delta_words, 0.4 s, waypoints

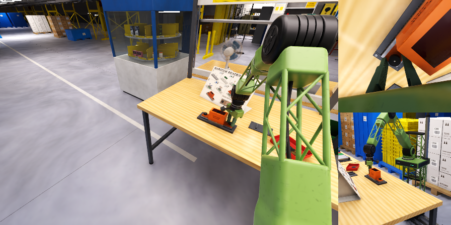R 421 630 749, 0 100 0, -27 0 96, 35. Base. Camera 666, 0 58 82, 100 0 0

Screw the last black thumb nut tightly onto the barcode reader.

R right 0 ccw 30 close 35 B500500500
